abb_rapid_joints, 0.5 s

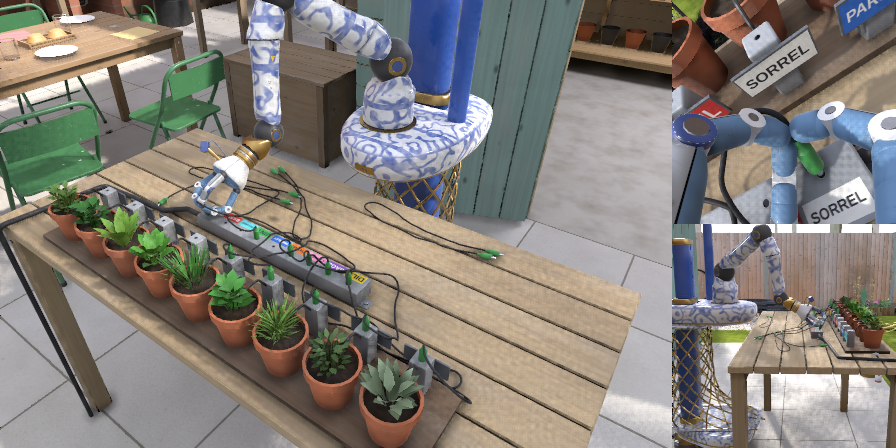R joints 39 51 14 125 162 53 -41, 594 -183 76, 88 -12 -46, -46 -45 -76, 2, tips 0 -4 133, 11 7 132, -9 5 133. Torso joints 560. Base. Camera 1183 677 736, -64 -49 -58, -60 80 -1
MoveAbsJ [39.5,50.9,14.5,124.5,162.3,53.3,-40.7], vmax, fine, tool0;
g_MoveTo 1.8;
Set_thumb [0.0,-3.6,132.8];
Set_index [11.1,6.8,132.5];
Set_middle [-8.6,5.2,132.8];
Set_torso [560.4];
Set_base [0.0,0.0,0.0];

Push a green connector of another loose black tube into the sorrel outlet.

MoveAbsJ [39.3,51.1,14.3,124.2,162.3,53.1,-40.6], vmax, fine, tool0;
g_MoveTo 0.5;
Set_thumb [0.0,0.1,130.1];
Set_index [6.3,3.4,129.6];
Set_middle [-3.7,1.9,128.8];
Set_base [-0.1,0.2,0.0];
